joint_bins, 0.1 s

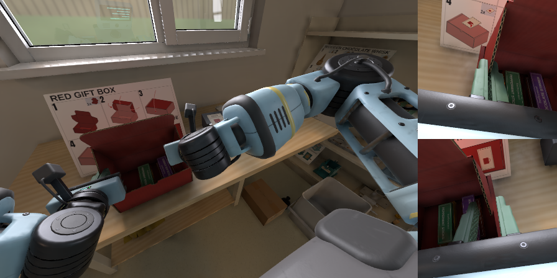R joints 142 32 -106 128 -138 82 102, 556 -96 152, 82 3 -58, 4 -100 1, 26. L joints 148 26 -125 133 -156 88 123, 554 121 132, 93 3 -36, 3 -100 -1, 2. Torso joints 288. Base. Head -25 39. Camera 228 -36 439, 70 -33 -63, -42 -91 0

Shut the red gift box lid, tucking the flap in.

138 140 129 130 140 113 106 66 128 128 128 128 128 128 128 1 128 128 128 128 128 128
